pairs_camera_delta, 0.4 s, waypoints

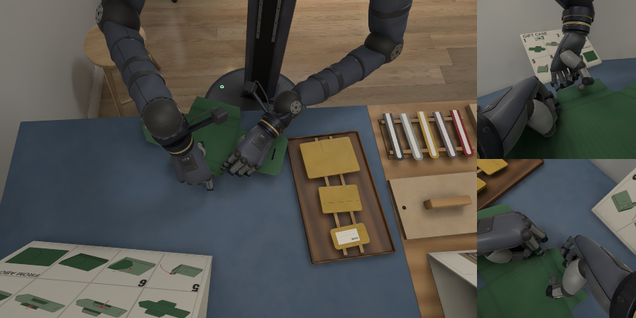R -79 14 722, 11 -4 99, 24 97 1, 27, tips 16 17 107, 16 76 108, 6 43 74, -10 40 66, -21 39 60. L -35 20 733, -62 53 58, 24 -57 79, 0, tips 21 -44 80, 17 -47 124, 6 -43 74, -10 -40 66, -22 -39 60. Base. Camera 1501, 1 -36 -93

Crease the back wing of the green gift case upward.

R: position x=+4 y=-15 z=+0 rotation rx=+0.1 ry=+0.0 rz=-0.1 grip=-1 thumb thumb_x=+0 thumb_y=+0 thumb_z=+0 index index_x=+0 index_y=-2 index_z=+0 middle middle_x=-1 middle_y=+0 middle_z=+1 ring ring_x=+0 ring_y=+0 ring_z=+1 little little_x=+0 little_y=+0 little_z=+0 | L: position x=+0 y=+4 z=+5 rotation rx=+0.3 ry=+0.4 rz=-0.3 thumb thumb_x=+0 thumb_y=+0 thumb_z=+0 index index_x=-1 index_y=-6 index_z=+2 middle middle_x=+0 middle_y=+0 middle_z=+0 little little_x=+0 little_y=+0 little_z=+0 | base forward=+0 left=+0 turn_left=+0.0
